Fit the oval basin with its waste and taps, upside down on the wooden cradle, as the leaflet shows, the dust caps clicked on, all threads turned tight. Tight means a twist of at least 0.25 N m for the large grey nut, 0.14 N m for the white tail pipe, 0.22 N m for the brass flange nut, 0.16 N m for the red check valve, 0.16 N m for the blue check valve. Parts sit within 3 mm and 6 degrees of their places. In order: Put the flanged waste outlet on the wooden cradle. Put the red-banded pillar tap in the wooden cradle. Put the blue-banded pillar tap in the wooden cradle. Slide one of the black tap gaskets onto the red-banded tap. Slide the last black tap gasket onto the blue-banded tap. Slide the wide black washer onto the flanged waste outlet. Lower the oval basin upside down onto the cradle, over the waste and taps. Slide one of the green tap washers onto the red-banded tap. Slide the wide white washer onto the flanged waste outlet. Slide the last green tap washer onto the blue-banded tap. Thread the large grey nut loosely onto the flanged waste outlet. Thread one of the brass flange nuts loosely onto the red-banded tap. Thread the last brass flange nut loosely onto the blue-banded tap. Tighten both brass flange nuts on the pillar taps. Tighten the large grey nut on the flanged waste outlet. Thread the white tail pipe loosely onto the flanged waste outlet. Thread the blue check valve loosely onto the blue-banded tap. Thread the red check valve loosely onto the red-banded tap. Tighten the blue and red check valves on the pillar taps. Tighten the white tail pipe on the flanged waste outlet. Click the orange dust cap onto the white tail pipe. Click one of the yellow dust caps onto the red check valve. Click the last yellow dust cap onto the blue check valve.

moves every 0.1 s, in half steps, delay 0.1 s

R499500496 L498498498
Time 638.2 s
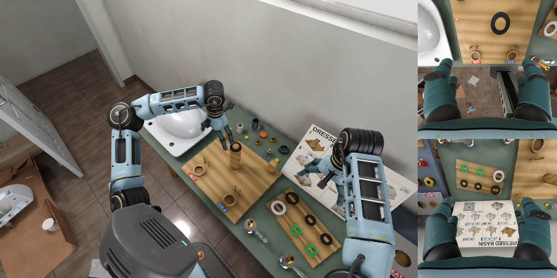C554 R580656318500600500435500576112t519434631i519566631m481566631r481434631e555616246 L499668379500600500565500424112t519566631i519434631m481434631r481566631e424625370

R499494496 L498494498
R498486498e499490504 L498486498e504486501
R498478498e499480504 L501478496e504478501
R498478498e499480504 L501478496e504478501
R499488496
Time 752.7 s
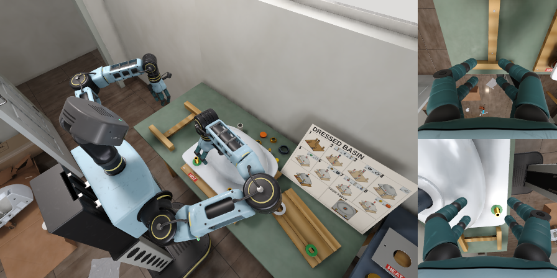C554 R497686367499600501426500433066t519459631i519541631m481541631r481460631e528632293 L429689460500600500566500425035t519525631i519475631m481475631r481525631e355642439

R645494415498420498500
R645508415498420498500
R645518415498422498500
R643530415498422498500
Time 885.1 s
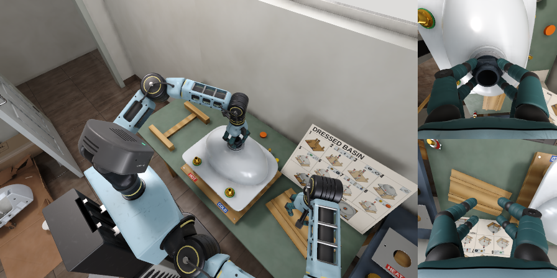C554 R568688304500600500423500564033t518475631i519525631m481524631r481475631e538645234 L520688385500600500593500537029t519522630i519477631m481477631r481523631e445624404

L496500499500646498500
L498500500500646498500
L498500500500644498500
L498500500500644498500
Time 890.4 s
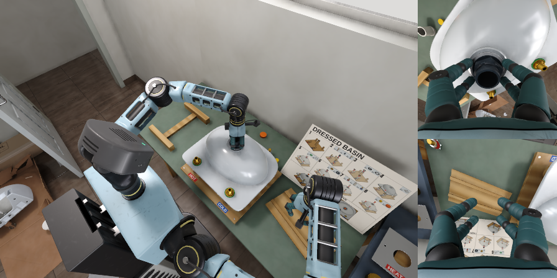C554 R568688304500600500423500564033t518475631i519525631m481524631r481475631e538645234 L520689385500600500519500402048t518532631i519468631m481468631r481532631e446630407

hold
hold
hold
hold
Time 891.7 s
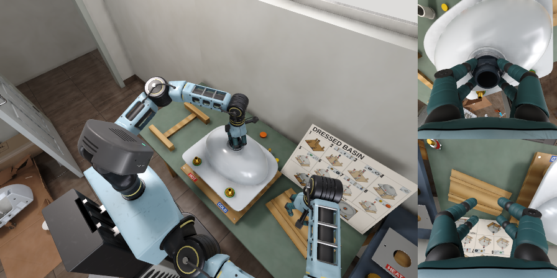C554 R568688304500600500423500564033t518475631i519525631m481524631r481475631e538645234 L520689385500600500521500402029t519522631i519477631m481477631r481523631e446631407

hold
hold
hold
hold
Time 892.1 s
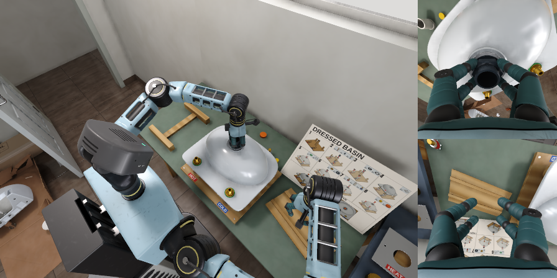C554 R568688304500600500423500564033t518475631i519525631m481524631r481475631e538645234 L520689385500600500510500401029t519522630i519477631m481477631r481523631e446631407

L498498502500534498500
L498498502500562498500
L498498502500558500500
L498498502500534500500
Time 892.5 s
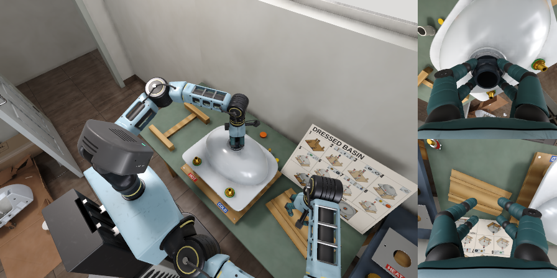C554 R568688304500600500423500564033t518475631i519525631m481524631r481475631e538645234 L520689385500600500490500401029t519522630i519477631m481477631r481523631e446632408

hold
hold
hold
hold
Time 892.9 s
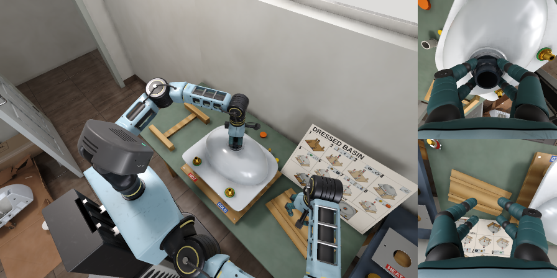C554 R568688304500600500423500564033t518475631i519525631m481524631r481475631e538645234 L520689385500600500481500402029t519522630i519477631m481477631r481523631e446632408

L498498502500534498500
L498498502500562498500
L498498502500560500500
hold
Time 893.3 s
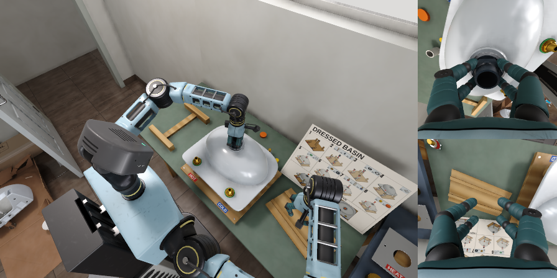C554 R568688304500600500423500564033t518475631i519525631m481524631r481475631e538645234 L520689385500600500458500409029t519522630i519477631m481477631r481523631e446633408

hold
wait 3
Lt499486495i501522491m501522491r501477491
Lt501500500i500499500m500501500r500501500
Lt500502500i500498500m500498500r500502500
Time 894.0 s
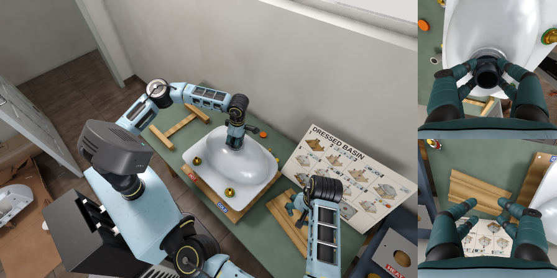C554 R568688304500600500423500564033t518475631i519525631m481524631r481475631e538645234 L520689385500600500454500411030t520522630i519476631m481477631r481524631e446633408

L498498500t500504500i500496500m500495500r500504500
Lt499508500i500493500m500491500r500507500
Lt499508500i500493500m500491500r500507500
Lt499505500i500495500m500495500r500505500
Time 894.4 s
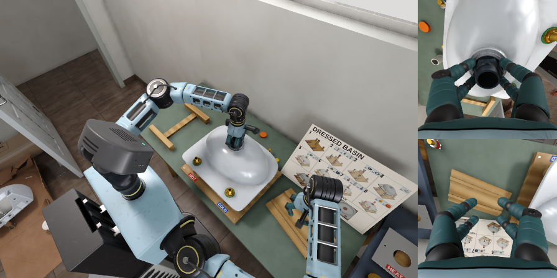C554 R568688304500600500423500564033t518475631i519525631m481524631r481475631e538645234 L520689385500600500453500412044t520530631i519470631m481470631r481530631e446633408

Li500498500r500501500
L496486499
L496466499
L498444500
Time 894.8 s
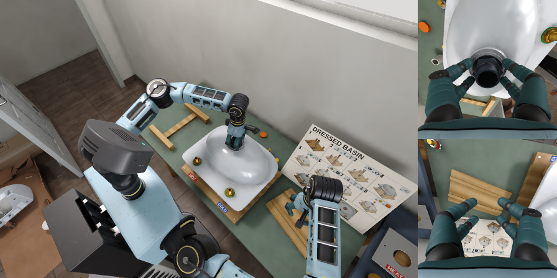C554 R568688304500600500423500564033t518475631i519525631m481524631r481475631e538645234 L520687385500600500453500412047t519532631i519469631m481468631r481532631e446633408

L498426500e500466484
L496432499
L496456499
L496480499
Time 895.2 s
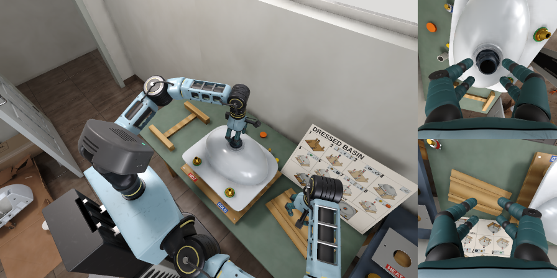C554 R568688304500600500423500564033t518475631i519525631m481524631r481475631e538645234 L520677385500600500453500412047t519532631i519469631m481468631r481532631e446628406

hold
hold
hold
B501500500
B507503500
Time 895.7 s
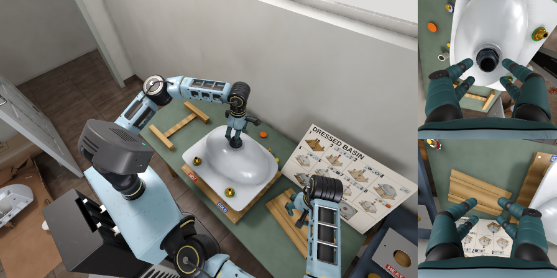C554 R568688304500600500423500564033t518475631i519525631m481524631r481475631e539645234 L520676385500600500453500412047t519532631i519469631m481468631r481532631e446627406

B518507500
B531511500
B540514500
B545516500
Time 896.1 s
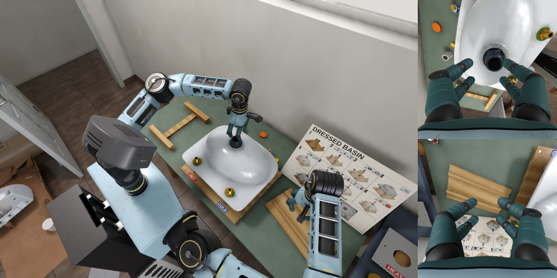C554 R572688313501600500423500564033t518475631i519525631m481524631r481475631e545645246 L524675393500600501453501412047t519532631i519469631m481468631r481532631e452628417

B545517500
B541515500
B533512500
B521507500
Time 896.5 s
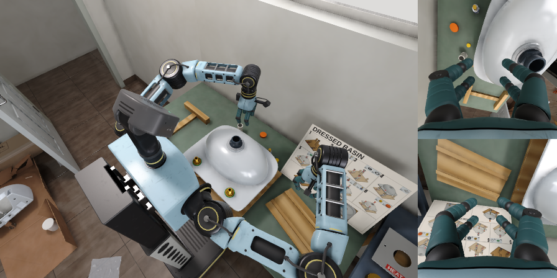C554 R582689331500600500423500564033t518475631i519525631m481524631r481475631e553645262 L534676412500600500453500412047t519532631i519469631m481468631r481532631e461627433

hold
hold
hold
hold
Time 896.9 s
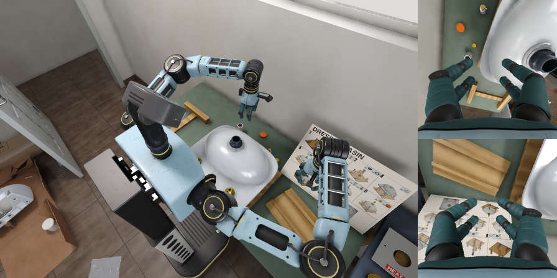C554 R583688333500600500423500564033t518475631i519525631m481524631r481475631e554646263 L535675414500600500453500412047t519532631i519469631m481468631r481532631e462627435

hold
hold
hold
hold
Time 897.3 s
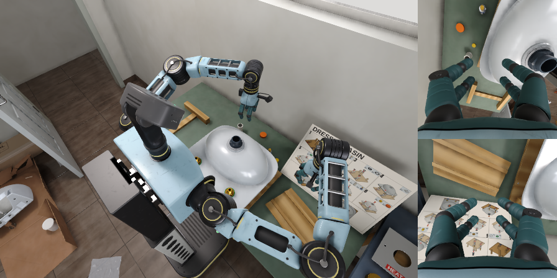C554 R584689334500600500423500564033t518475631i519525631m481524631r481475631e554645264 L536676415500600500453500412047t519532631i519469631m481468631r481532631e462628435

hold
hold
hold
R494504515500482500500 L497510508500482500500
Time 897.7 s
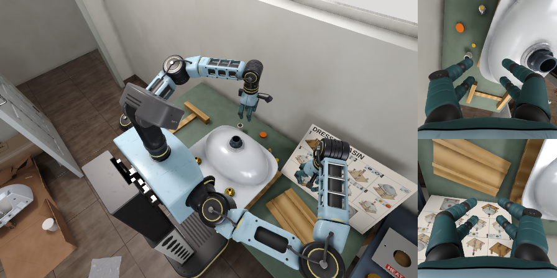C554 R584688334500600500423500564033t518475631i519525631m481524631r481475631e554645264 L536676414500600500453500412047t519532631i519469631m481468631r481532631e462628435

R487508530502462498500t500501500i500499500m500499500 L496522514500460500500r500499500
R482516552502434498500r500501500 L494540525500434500500t500493499i500511498m500510498r500489498
R477522569504414499500 L495552534500412500500t500497501i500503500m500503500r500497500
R473526583504396499500 L496562542500394498500t500491499i500514497m500515497r500486497
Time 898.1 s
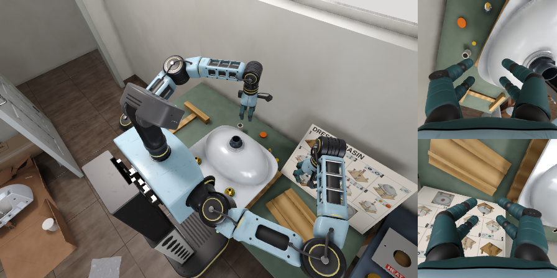C554 R582690339501600501410500544032t518476631i519524631m481524631r481475631e557644268 L535680417500600500476500403040t519529630i519473630m481472630r481527631e461629436

R472528591506384499500 L495570546500382498500t500501501i500498501m500498501r500503501
R469530596508378499500e526488571 L495574546500376498500m500497501
R469532598508376501500 L495574546500374500500e497520510
R469532598508376503500 L495574546500374500500r500503500e499520508
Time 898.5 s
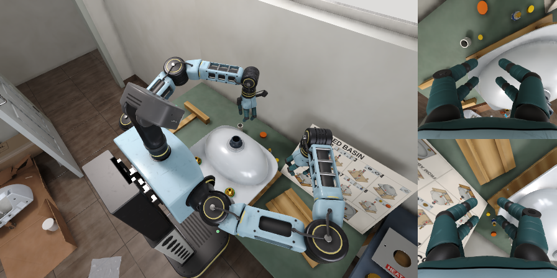C554 R578695354499600504402500479032t518476631i519524631m481524631r481476631e561643280 L535692424500600500542500409038t519528631i519474631m481474631r481527631e460633439

R469532598508374503500 L495574548500374500500i500498500e501520506
R471532599508374503500 L495574548500372498500
R468532600505374505500 L495574548500372498500
R468532600505376505500 L495582546502374500500
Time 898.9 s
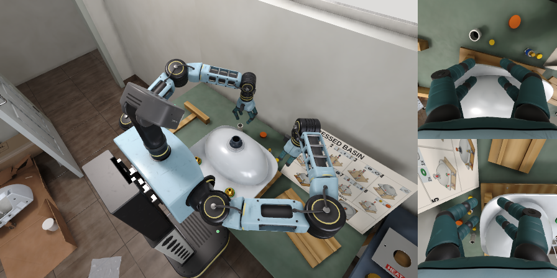C554 R573701371493600504441499420032t518476631i519524631m481524631r481476631e564643295 L535705432500600499592500461041t519528631i519472631m481472631r481528631e460637440

R468532602503376505500 L495588544502378500500
R468536600503374505500 L494598538502398500500
R469546598501376506500 L495600530500420498500
R470568591501386506500 L495584517500448498500
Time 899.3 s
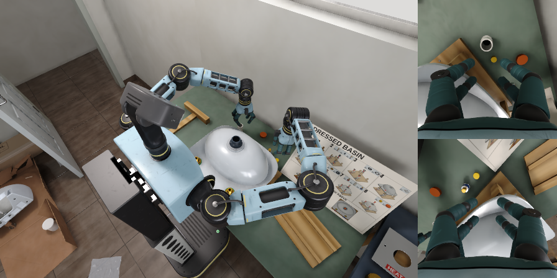C554 R569707388489599498509499400032t518476631i519524631m481524631r481476631e563647316 L535720440499600500597501526041t519528631i519471631m481472631r481528631e462644440

R474590579501402504500 L497562510500470498500
R482604554502432502500 L497536504
R490604529502462500500 L498518500
R495586509502484498500
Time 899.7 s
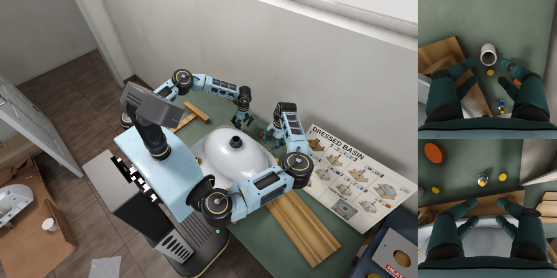C554 R565722400488599491558500418032t518476631i519524631m481524631r481476631e558656331 L535731442500600499590500543041t519528631i519471631m481472631r481528631e463648440

R498562502502494498500
R498536500
R500518500
hold
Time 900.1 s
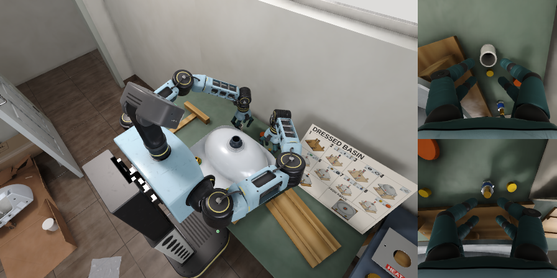C554 R565732401489599491561500421032t518476631i519524631m481524631r481476631e556660332 L535731442500600500590500543041t519528631i519471631m481472631r481528631e463648440

R498502498
R498500498
hold
hold
hold
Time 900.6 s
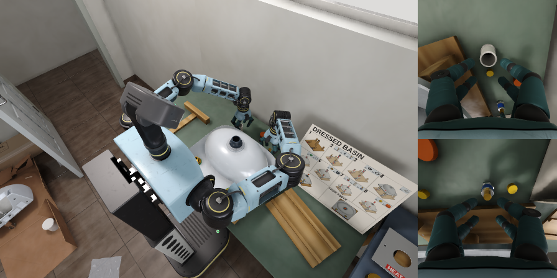C554 R565733401489599491561500421032t518476631i519524631m481524631r481476631e557660332 L535731442500600500590500543041t519528631i519471631m481472631r481528631e463648440

hold
R498500498 L498500498
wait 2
R499516496 L500524500
R499532496 L502548500
R498546498 L500558498
R498550498 L500550500t500494500i500506500m500506500r500494500
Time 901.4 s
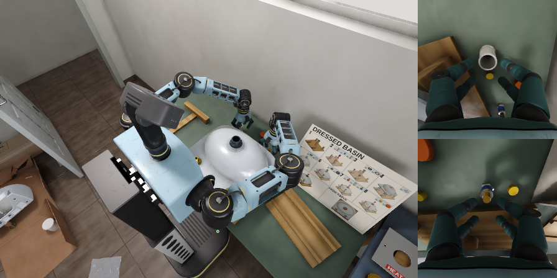C554 R565737401489599491561500421032t518476631i519524631m481524631r481476631e556662333 L535737442500600500590500543041t519528631i519471631m481472631r481528631e464653439

R498542498 L498532498t500497499i500504499m500504499r500496499
R496530497t500506500i500495500m500495500r500505500 Lt500487497i500519495m500519495r500482495
Rr500510500 Lt500495500i500505500m500505500r500496500
Rt500506500i500495500m500495500r500506500 Lt500502501i500499501m500503501r500498501
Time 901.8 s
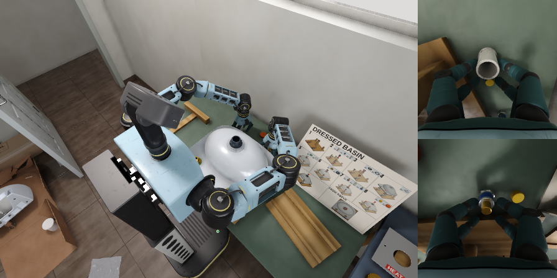C554 R565743400489599491561500421025t518480631i519521631m481521631r481480631e555665334 L535741441500600500590500543027t519522630i519479630m481484629r481517629e465655438

Rt501500500i500495500m500495500r500504500 Lt500499500i500501500m500499501r500502501
Ri500499500m500495500r500503500 Lt500487495i500520493m500517493r500483494
Rt500512495i500484494m500485494r500515494 Lt500476490i500534483m500532483r500468484
R498500500t500523489i500470484m500471484r500529484 L498498500t500472487i500540476m500535477r500464478
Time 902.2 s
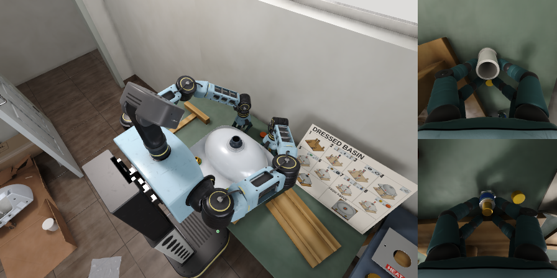C554 R565743400489599491561500421021t519481631i519518631m481513630r481487630e555665334 L535741441500600500590500543025t519521630i519480630m481495626r481506626e465655438

Rt500529485i500461475m500465476r500535476 Lt500474488i500539477m500523485r500476485
Rt500526486i500462476m500475482r500525482 Li500539478
R498498498t500526487m500476483r500524483 Lt499476489i500537479m500521487r500479487
Rt500525488i500462477m500476484r500524484 Lt499477490i500536481m500520488r500480488
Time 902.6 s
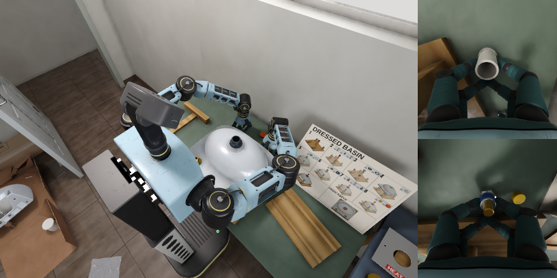C554 R565744401489599491561500421018t519484630i519518631m481505626r481495626e555665334 L535741442500600500590500543024t519520630i519480630m481495625r481505626e465655438

Lt500478491i500535482m500519489r500481489
Li500534482m500518489r500482489
Lt500479492i500533484m500517490r500483490
Lt500480492i500532484m500516490
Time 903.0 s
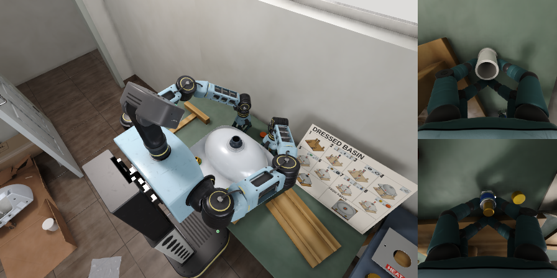C554 R565744401489599491561500421018t519484630i519518631m481505627r481496626e555665334 L535741442500600500590500543024t519520630i519479630m481496626r481506626e465655438

Rt500524489i501463478m500477485r500523485 L498486498t500481493i500531485m500515491r500484491
L498464498r500485491
Rr500522485 L497432495500496500500m500514492
Ri501464478 L497402493500494500500i500530486r500485492
